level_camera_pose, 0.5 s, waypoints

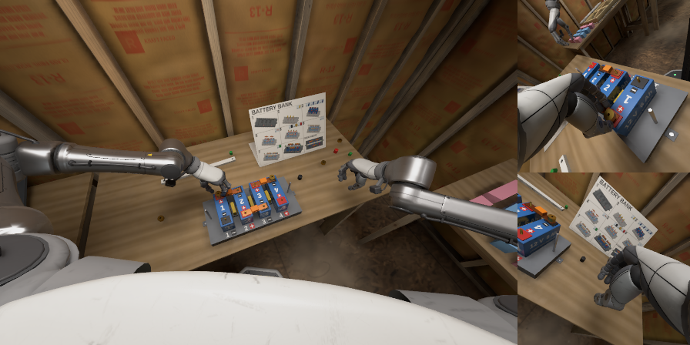R 339 568 347, 0 100 0, -36 0 93, 28, tips 15 29 134, 26 73 135, 7 73 135, -11 43 71. L -169 620 337, -2 100 -1, -100 -2 6, 27, tips 15 -29 134, 25 -73 135, 6 -72 136, -11 -44 71. Base. Head 5 55. Camera 761, 0 82 57, 100 0 0
R585642337500600500464500593028t500500500i500500500m500500500r500500500 L458655334498600499400498506027t500500500i500500500m500500500r500500500 B500500500 E500500

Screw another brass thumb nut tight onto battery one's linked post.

Rt499500500 L458655334500600500441500419026t500499499 E501500
